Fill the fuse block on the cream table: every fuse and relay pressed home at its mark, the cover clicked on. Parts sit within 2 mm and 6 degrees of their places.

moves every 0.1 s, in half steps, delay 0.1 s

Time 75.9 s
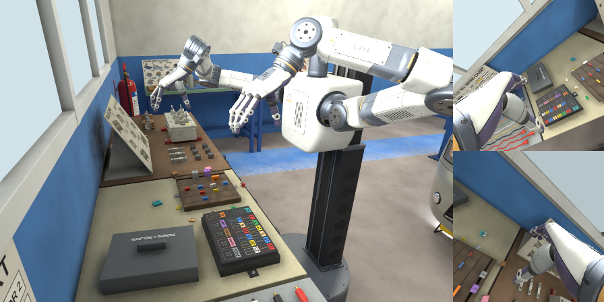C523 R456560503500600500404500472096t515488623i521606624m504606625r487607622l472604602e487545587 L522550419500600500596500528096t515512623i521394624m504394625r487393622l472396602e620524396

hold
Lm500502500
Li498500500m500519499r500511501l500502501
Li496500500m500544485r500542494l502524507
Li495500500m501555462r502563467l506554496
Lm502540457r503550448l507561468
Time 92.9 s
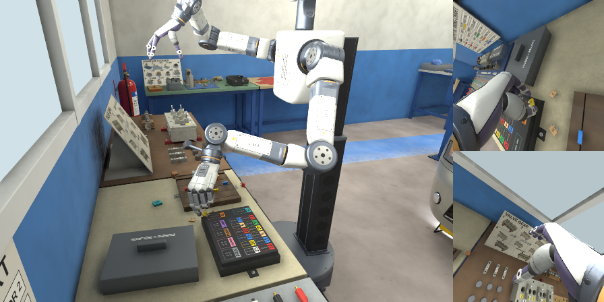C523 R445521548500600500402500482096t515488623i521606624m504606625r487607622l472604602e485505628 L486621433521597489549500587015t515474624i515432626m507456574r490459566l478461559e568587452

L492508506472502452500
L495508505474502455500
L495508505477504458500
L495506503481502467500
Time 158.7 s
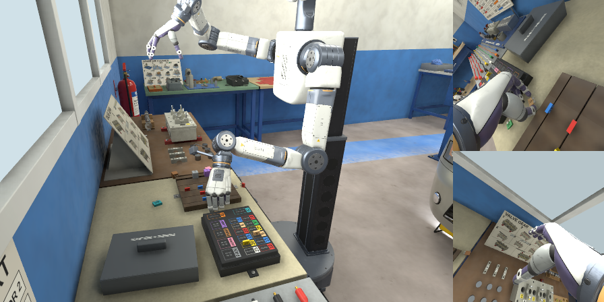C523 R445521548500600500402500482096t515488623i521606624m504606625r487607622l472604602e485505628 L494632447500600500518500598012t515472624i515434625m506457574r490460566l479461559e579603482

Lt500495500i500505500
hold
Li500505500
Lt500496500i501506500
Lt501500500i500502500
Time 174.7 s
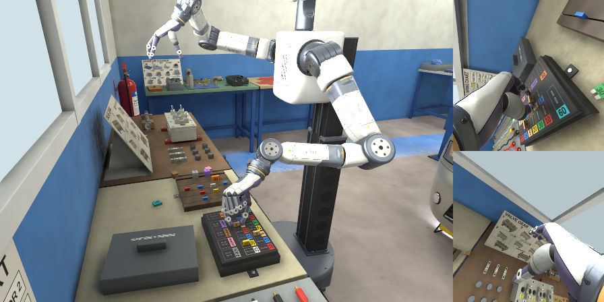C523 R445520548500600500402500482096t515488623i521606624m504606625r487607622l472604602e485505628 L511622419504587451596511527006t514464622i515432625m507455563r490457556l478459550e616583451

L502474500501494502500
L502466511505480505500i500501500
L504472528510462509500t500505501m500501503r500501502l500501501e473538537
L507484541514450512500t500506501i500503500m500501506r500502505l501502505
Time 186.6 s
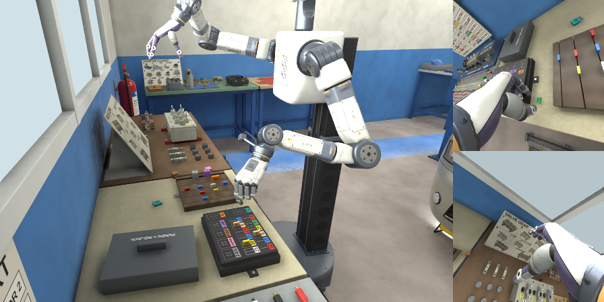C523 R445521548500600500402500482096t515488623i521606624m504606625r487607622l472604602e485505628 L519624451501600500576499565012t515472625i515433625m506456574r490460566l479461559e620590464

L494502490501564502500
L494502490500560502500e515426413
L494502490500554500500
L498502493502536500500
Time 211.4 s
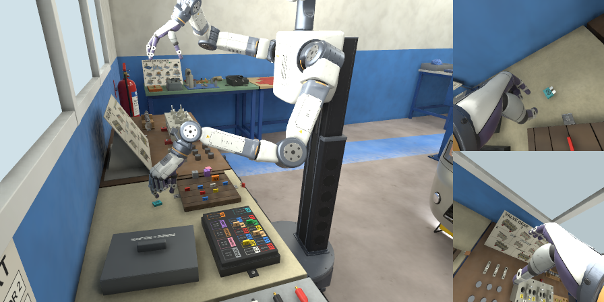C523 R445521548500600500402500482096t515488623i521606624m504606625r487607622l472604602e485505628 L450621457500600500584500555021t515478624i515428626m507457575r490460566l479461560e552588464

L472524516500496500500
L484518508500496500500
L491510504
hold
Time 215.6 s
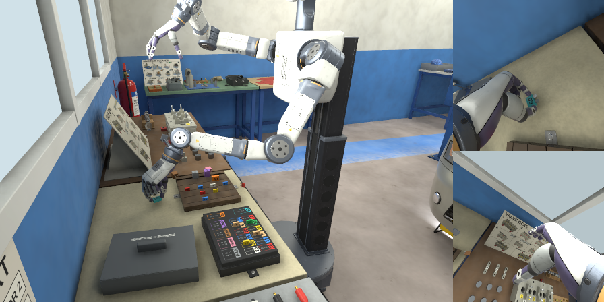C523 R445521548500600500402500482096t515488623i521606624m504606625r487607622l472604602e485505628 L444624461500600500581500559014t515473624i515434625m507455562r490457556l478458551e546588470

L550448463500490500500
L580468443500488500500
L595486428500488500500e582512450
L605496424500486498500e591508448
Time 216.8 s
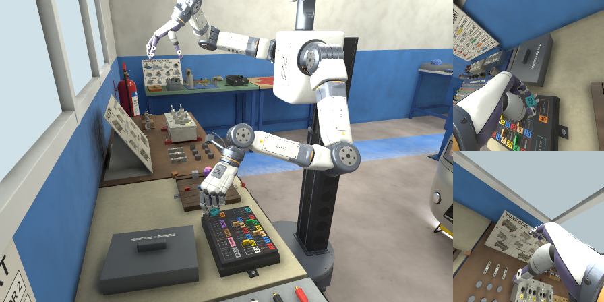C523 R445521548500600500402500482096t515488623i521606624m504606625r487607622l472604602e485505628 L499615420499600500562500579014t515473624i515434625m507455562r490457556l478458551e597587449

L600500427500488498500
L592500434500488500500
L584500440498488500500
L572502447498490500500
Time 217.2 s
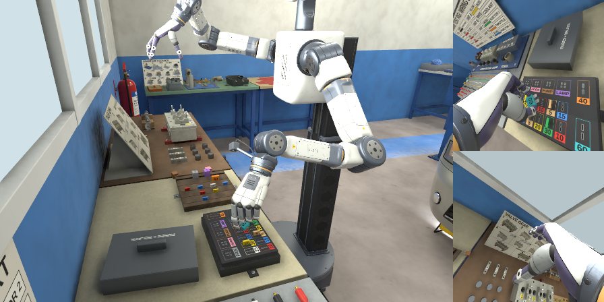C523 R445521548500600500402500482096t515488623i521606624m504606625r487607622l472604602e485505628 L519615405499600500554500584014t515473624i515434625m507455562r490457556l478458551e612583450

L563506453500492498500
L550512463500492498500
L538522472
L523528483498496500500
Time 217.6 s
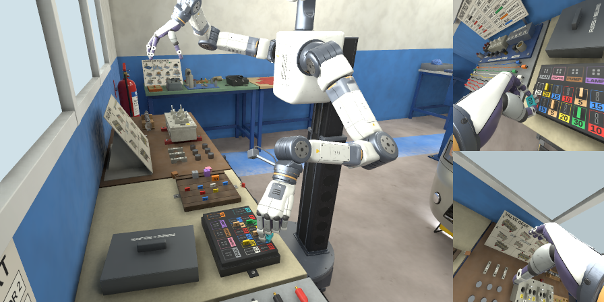C523 R445521548500600500402500482096t515488623i521606624m504606625r487607622l472604602e485505628 L531616396500600500549500587014t515473624i515434625m507455562r490457556l478458551e619582452

L510526492
L502518499500498500500t501494499i501506499
L500510502t499500500i500501500
L502504500505500512500t500502500i500498500
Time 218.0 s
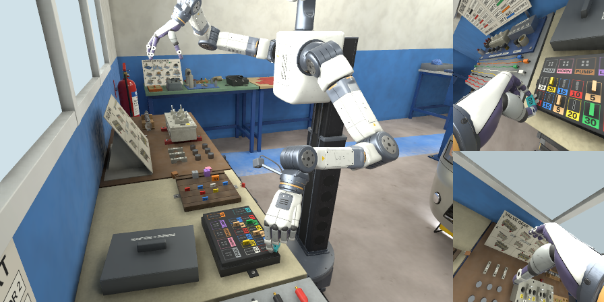C523 R445521548500600500402500482096t515488623i521606624m504606625r487607622l472604602e485505628 L533621395500600500548500588014t515473624i515433626m507455562r490457556l478458551e619583453

L507502498516498528500t500504500i500496500
L512504495523498542500t500504500i500496500e529504532
L514506493524498547500i500496500m500500501r500501501l500500501e531504532
L514506493523496549500m500501505r500502504
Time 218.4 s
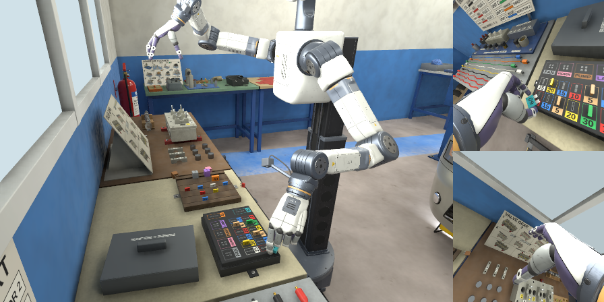C523 R445520548500600500402500482096t515488623i521606624m504606625r487607622l472604602e485505628 L534622395479597512547500588021t515477624i515429626m507455562r490457556l478458551e624584459

L512506495525496549500m500502507r500501503l501502505
L510506494524496547500t500501500m500502508r500501506l500501503
L510508494522496544500m499500506r500501505l500501502
L509506496516498537500m499500504r500500504l501502503
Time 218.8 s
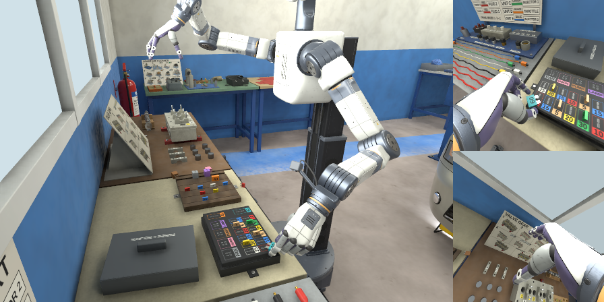C523 R445521548500600500402500482096t515488623i521606624m504606625r487607622l472604602e485505628 L535622394448581526545500589021t515479624i515428626m507457571r490459561l478460555e627586464

L505502497509498523500m500500503r500500502
L502502500506500510500r500500502
Ll500500501
Ll500499501
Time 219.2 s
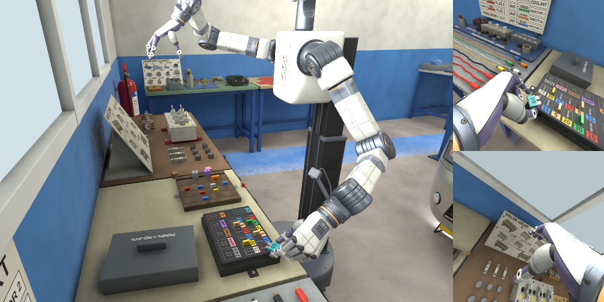C523 R445521548500600500402500482096t515488623i521606624m504606625r487607622l472604602e485505628 L536623394437571531545500590022t515479624i515427626m506457574r490459565l479462558e626587466

Lr500500501
Ll500499501
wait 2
L502504499506498516500
L505508497513498530500
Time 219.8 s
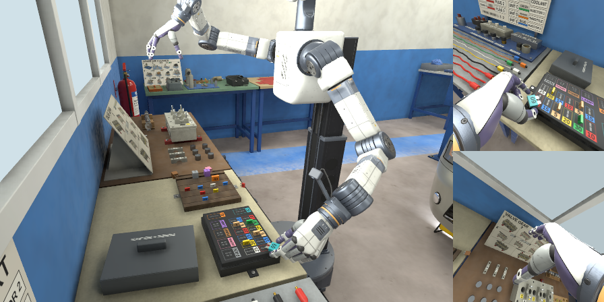C523 R445521548500600500402500482096t515488623i521606624m504606625r487607622l472604602e485505628 L535623394434568532544500590022t515479624i515427626m507457574r490459566l479461559e626588467

L507510498518498537500
L505508497516500535500
L502506500511500523500
L500502500t500496500i499506500
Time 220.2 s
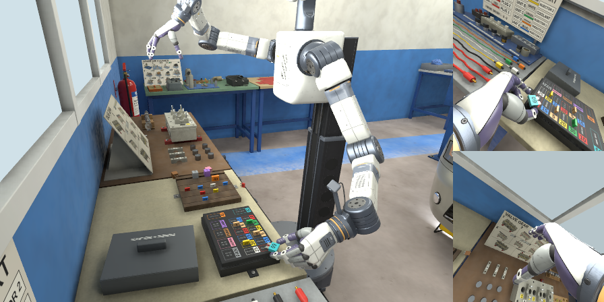C523 R445521548500600500402500482096t515488623i521606624m504606625r487607622l472604602e485505628 L536624393421548538544500590022t515479624i515427626m507457574r490459566l479461559e620593470

L500500500501500502500
Lt500496500i500506500
L500500500t500496500i500507500
Li501507500
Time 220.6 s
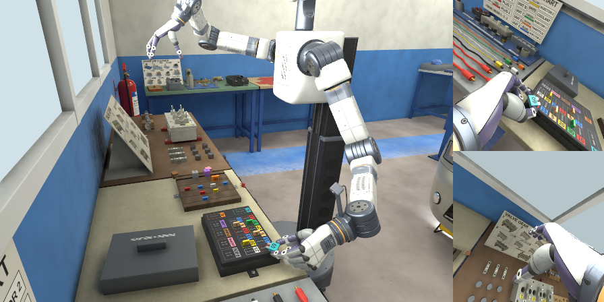C523 R445521548500600500402500482096t515488623i521606624m504606625r487607622l472604602e485505628 L536624393420547539544500590015t515475624i515433626m507457574r490459566l479461559e619593470

Li501505498
Lt501488497i502512496m500500498r500500497l500500498
Lt502479494i503519493m500500497l501500497
Lt502478493i503519493m500500497r500500497
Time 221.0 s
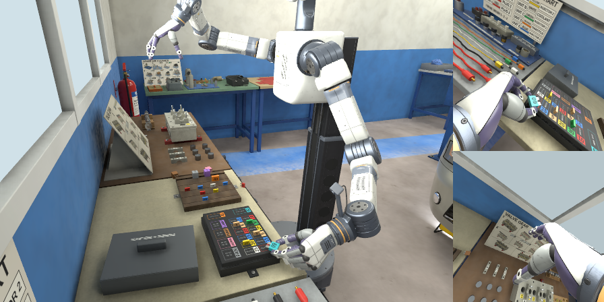C523 R445521548500600500402500482096t515488623i521606624m504606625r487607622l472604602e485505628 L536624393420547539544500590013t515474624i515436625m507457573r490459564l479461558e619593470

Lt502478493i503521493m500500497r500500497l501499497
Lm500500497r500500497
Lm500500497r500500497l500500498
Lt502479494m500500497r500500497l500500498
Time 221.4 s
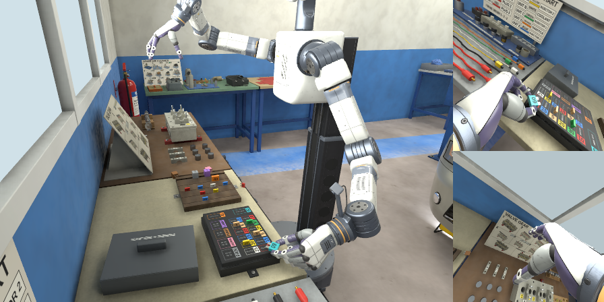C523 R445521548500600500402500482096t515488623i521606624m504606625r487607622l472604602e485505628 L536624393420547539544500590012t515473624i515435625m507457569r490460561l479460555e619593470

hold
L500492500499500498500m500500497r500499497l500499498
L500478500497502495500
L497460505492508484500m500500497l500499498
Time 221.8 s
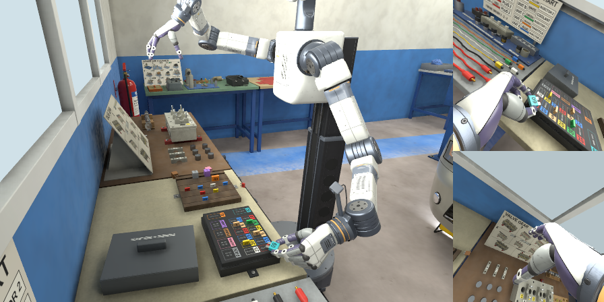C523 R445521548500600500402500482096t515488623i521606624m504606625r487607622l472604602e485505628 L536622393421548539544501590013t515474624i515436625m507457566r490459557l479459552e620592470

L489446512483518469500
L479444526473526459500m500499498r499499499l500499499
L472456541470530456500
L466472556466530455500
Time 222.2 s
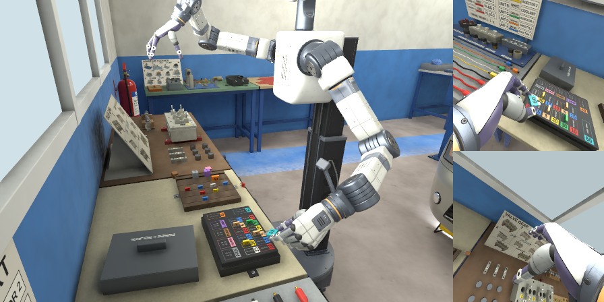C523 R445521548500600500402500482096t515488623i521606624m504606625r487607622l472604602e485505628 L533613399444573539558502581013t515474624i515436625m507456563r490458556l478458551e629582461

L463486561463530456500
L462494565460528460500
L462496563460528462500
L462496565457528463500
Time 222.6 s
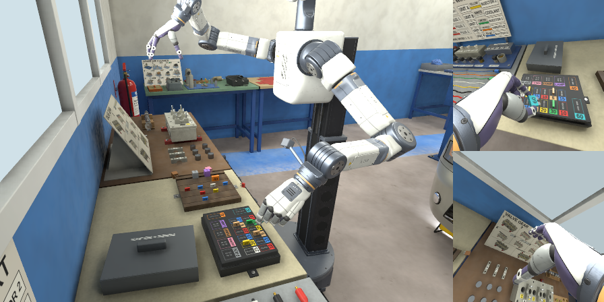C523 R445521548500600500402500482096t515488623i521606624m504606625r487607622l472604602e485505628 L527612411475594523574503567013t515474624i515436625m507456563r490458556l478458551e631575453

L462498565455530466500
L463500567454528468500
L466500566453528472500
L466500566451528474500
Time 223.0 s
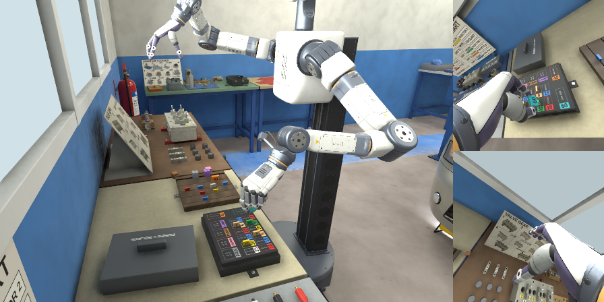C523 R445521548500600500402500482096t515488623i521606624m504606625r487607622l472604602e485505628 L520612424499600493587504550013t515474624i515436625m507456563r490458556l478458551e624573445

L468504566450526476500
L469508558453524481500
L476514548458522486500
L484518533469516491500
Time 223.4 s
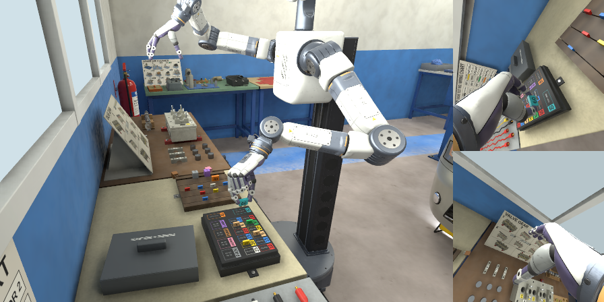C523 R445521548500600500402500482096t515488623i521606624m504606625r487607622l472604602e485505628 L515613434509591460594505532013t515474624i515436625m507456563r490458556l478458551e614575441

L493520519484510496500
L499518504494504499500
L502512500
hold
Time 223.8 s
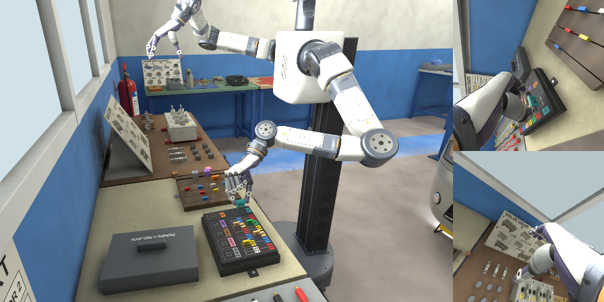C523 R445521548500600500402500482096t515488623i521606624m504606625r487607622l472604602e485505628 L514616436509587452596505528013t515474624i515436625m507456563r490458556l478458551e613577443

hold
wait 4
L499506498500498498500t503468488i506531486r500499500
L497510497501498496500t505459480i509540478
L496512499501498496500t505458480
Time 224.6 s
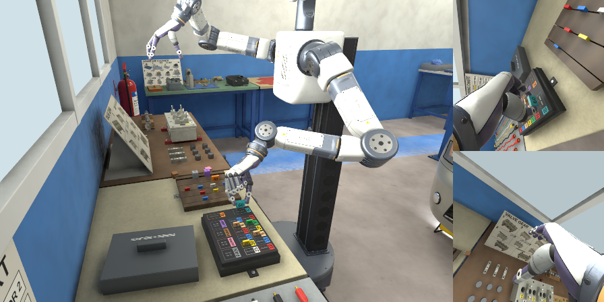C523 R445521548500600500402500482096t515488623i521606624m504606625r487607622l472604602e485505628 L514617436510587452596505529013t515473624i515436625m507456563r490458556l478458551e612577443

L500512500t505457479i509541477
L502512499t505458480
L504514499m500499500
L502516500
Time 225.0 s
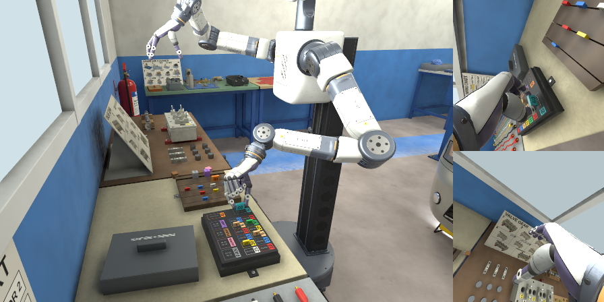C523 R445520548500600500402500482096t515488623i521606624m504606625r487607622l472604602e485505628 L514618436511587453596504529012t514472624i515435625m507456563r490457556l478458551e612578443

L502518500
L504520499
L504522499
L504524499i509544476
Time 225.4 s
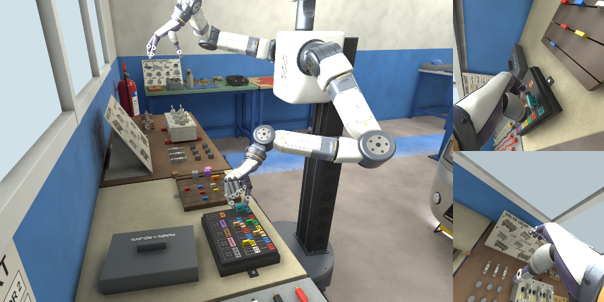C523 R445520549500600500402500482096t515488623i521606624m504606625r487607622l472604602e485505628 L514620436511587452596504529012t513471623i515434626m507455563r490457556l478458551e612579444

L504526499
Lt508461481
L503520497
L503520497
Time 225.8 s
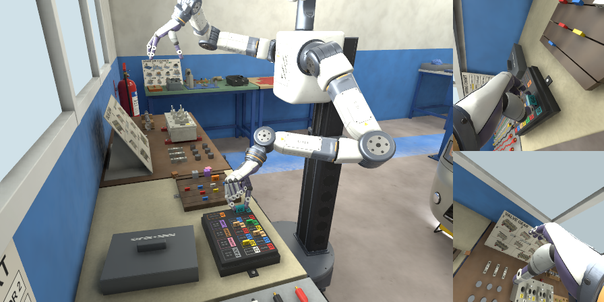C523 R445520549500600500402500482096t515488623i521606624m504606625r487607622l472604602e485505628 L514621437510587452596505529011t513470623i515434626m507455563r490457556l478458551e612579445

L503518497
L500510498
L499502498
L497500497
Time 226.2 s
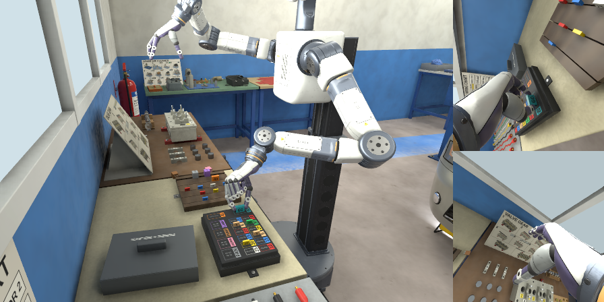C523 R445521549500600500402500482096t515488623i521606624m504606625r487607622l472604602e485505628 L514621437511587452596504529011t513471623i515434626m507455563r490457556l478458551e612579444

hold
Lt506460480i509544476
hold
hold
L498500500
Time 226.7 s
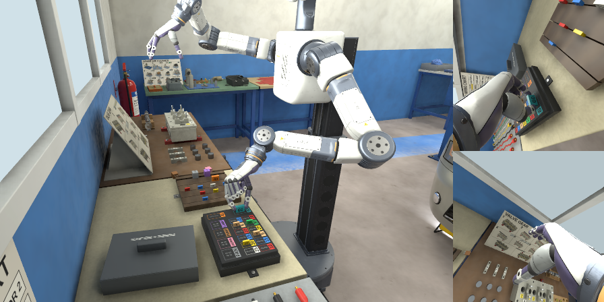C523 R445520548500600500402500482096t515488623i521606624m504606625r487607622l472604602e485505628 L514620436511587453596503529012t514471623i515434626m507455563r490457556l478458551e612579444

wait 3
Lt503474491i505529489
Lt501495499i501505499
Lt500502500i500498500
L500502500t500503500i499496500
Lt500506500i499494500m500501502r500501501l500501501
Lt501505500m500501505r500502504
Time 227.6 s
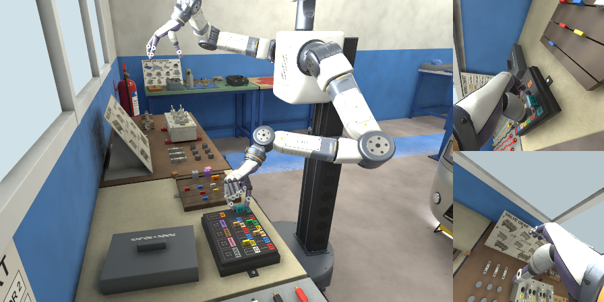C523 R445521548500600500402500482096t515488623i521606624m504606625r487607622l472604602e485505628 L514620436511587453596503529017t514475624i515431626m507455563r490457556l478458551e612579444

Lt501503500i500498499m500502507r500501504l501502505
Lt501500500m499501507r500502504l501501503
L500494502500498500500i500501500m499500506r500501506l501501506
L501478504502496500500
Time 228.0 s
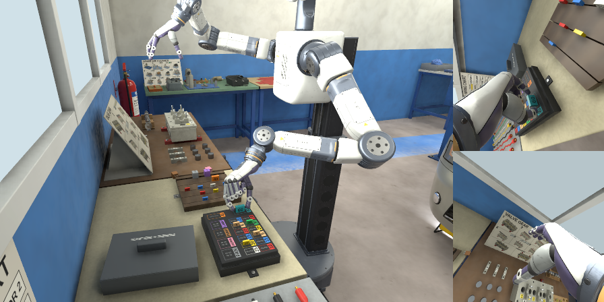C523 R445521548500600500402500482096t515488623i521606624m504606625r487607622l472604602e485505628 L514620436512587453596503529021t515478624i515428625m506457571r490460561l478460555e612579444

L502468517506490501500l500501504
L506474543512478503500i500501500m500500501
L510488570519466507500r500500501
L513496592524458510500
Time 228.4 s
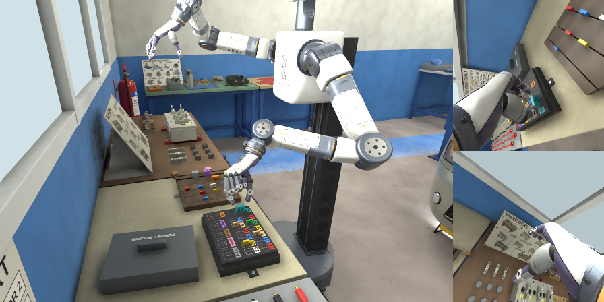C523 R445521548500600500402500482096t515488623i521606624m504606625r487607622l472604602e485505628 L515616443515590460592503540021t515478624i515428626m506457574r490460566l478461559e609585450

L514502602526454512500t500499500i500503499
L516504605525452516500t501490498i502512497m500500499r500500498l501499499
L517506601522454518500t500498500i500504499m500500501r500499500l501500500e490548594
L516508588521458517500t501488497i502512497m500500499r500499498l500500499
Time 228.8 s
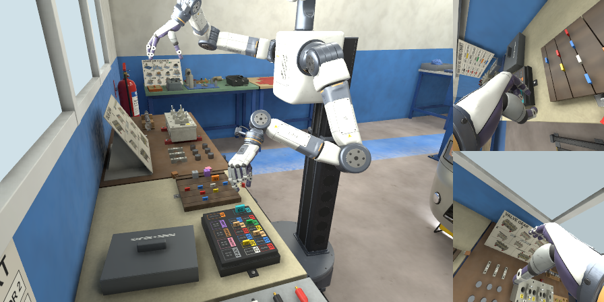C523 R445521548500600500402500482096t515488623i521606624m504606625r487607622l472604602e485505628 L518616464514597482574502568012t516473623i516435624m506457573r490460565l479461559e605597469

L514514579517462516500t500501501i500498501m500500501r500500501l500500501
L513520567513468513500t501491498i501508498m500500498r500500498l500500498
L512524554511474513500t499507502i498492502m500500501r500500501l500500501
L509522541508480510500r500500501
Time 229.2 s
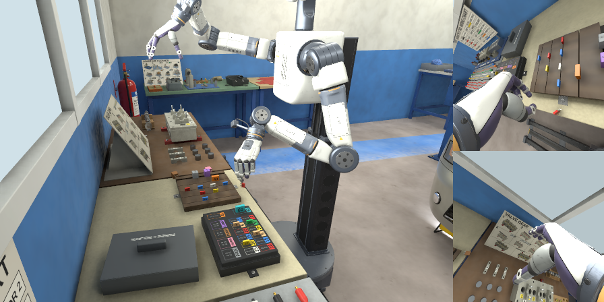C523 R445521548500600500402500482096t515488623i521606624m504606625r487607622l472604602e485505628 L521619480505600496554500584004t516468622i517440623m506457573r490460565l479461558e608601485

L506520528506484508500
L503512515503490505500
L502506507
hold
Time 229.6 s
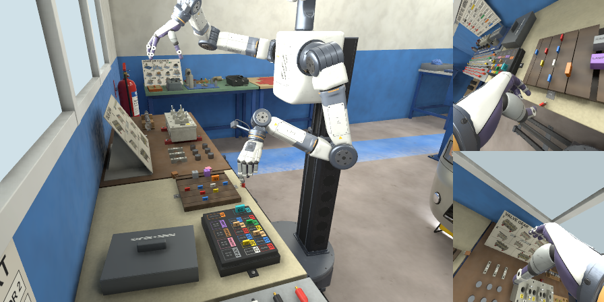C523 R445521548500600500402500482096t515488623i521606624m504606625r487607622l472604602e485505628 L522623485500600500545500589016t515475624i515431625m506457574r490460566l478461560e610601490

hold
hold
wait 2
L491510504
L482522508502502500500
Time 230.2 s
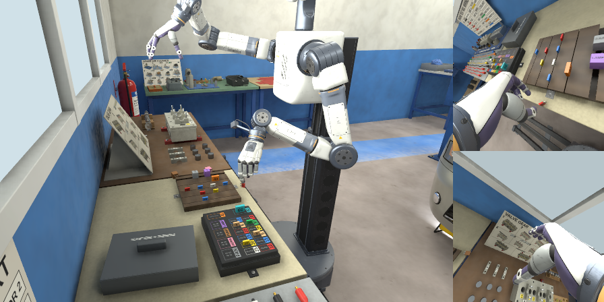C523 R445521548500600500402500482096t515488623i521606624m504606625r487607622l472604602e485505628 L521623486500600500545500589016t515475624i515431625m506457574r490460566l478461560e610601491

L483528510e492502498
L490526506e498500493
L495522503e501498488
L498516500e500498484
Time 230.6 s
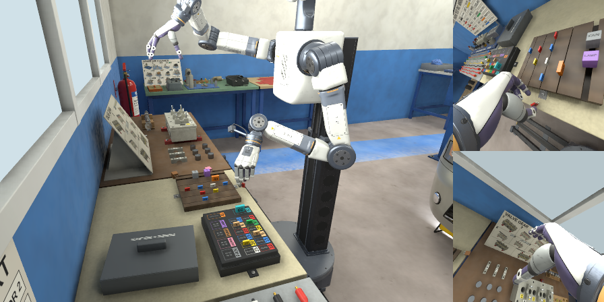C523 R445521548500600500402500482096t515488623i521606624m504606625r487607622l472604602e485505628 L519629487500600501546499589016t515476624i515431625m506457574r490460566l478461560e609602490

L499508498
L499502496
L497500495
L497500495
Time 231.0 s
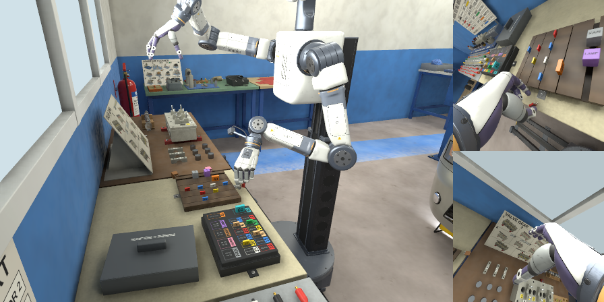C523 R445521548500600500402500482096t515488623i521606624m504606625r487607622l472604602e485505628 L519630487500600501546499589016t515476624i515431625m506457574r490460566l478461560e609601488

L496500493
L496500493
L496500493
L498500493
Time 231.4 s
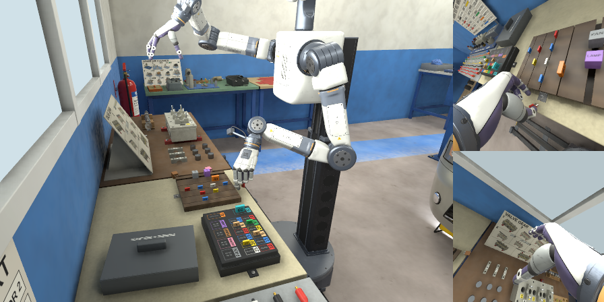C523 R445521548500600500402500482096t515488623i521606624m504606625r487607622l472604602e485505628 L518630485500600501546499589016t515476624i515431625m506457574r490460566l478461560e608602487

L498500493
L497498495
L499496498
L500492498t500498500
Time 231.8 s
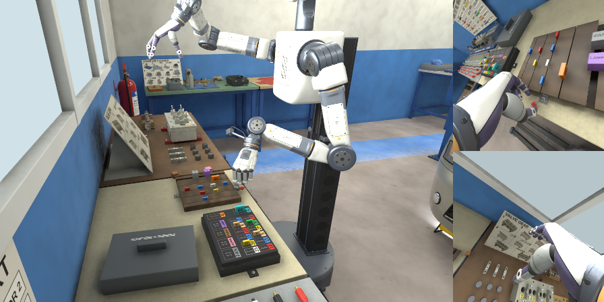C523 R445521548500600500402500482096t515488623i521606624m504606625r487607622l472604602e485505628 L517629484500600501546499589016t515476624i515431625m506457574r490460566l478461560e607602487

L506488501t501493499i501505499m500500499r500500499l501500499
L512484503t500499500i500499500m500499500r500501500l501500500
L516484504t501493499i501507499m500500499r500500499l500500499
L516486504t499502501i499499501m500500501r500500501l500500501
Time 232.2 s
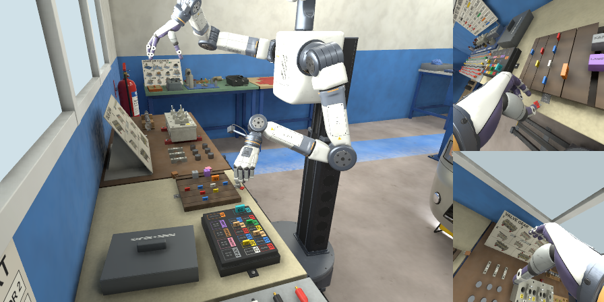C523 R445521548500600500402500482096t515488623i521606624m504606625r487607622l472604602e485505628 L519627485500600501546499589012t515471624i516433625m506456574r490460566l479461559e609601487

L510490502l500500501
L506496501l501500500
Lt500502500
hold
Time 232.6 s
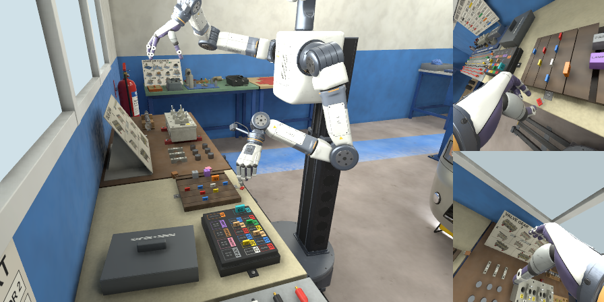C523 R445521548500600500402500482096t515488623i521606624m504606625r487607622l472604602e485505628 L521625485500600501546499589014t515474625i515433626m506457574r490460566l479461560e610601487

hold
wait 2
L490510506498502500500t500498500i500502500
L483520510
L485526511
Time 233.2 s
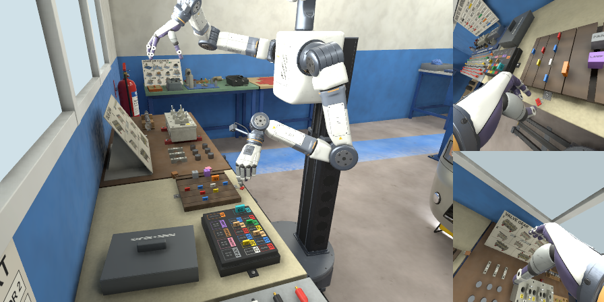C523 R445521548500600500402500482096t515488623i521606624m504606625r487607622l472604602e485505628 L519627486501600500547500589012t515473625i515434626m506457574r490460566l479461560e609601488

L490524506500500502500
L497520503e503498495
L500516500
hold
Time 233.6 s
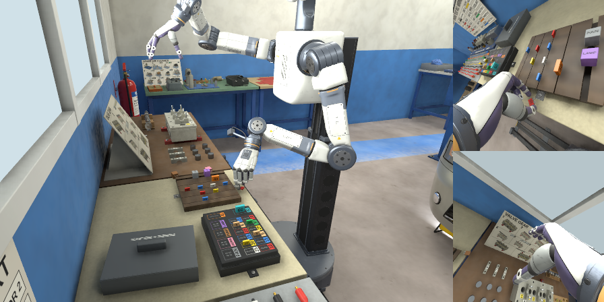C523 R445520548500600500402500482096t515488623i521606624m504606625r487607622l472604602e485505628 L518632487500600500547501589012t515472625i515434626m506457574r490460566l479461560e609601488

hold
Lt500495500i500506500
hold
Lt500494500i501507500
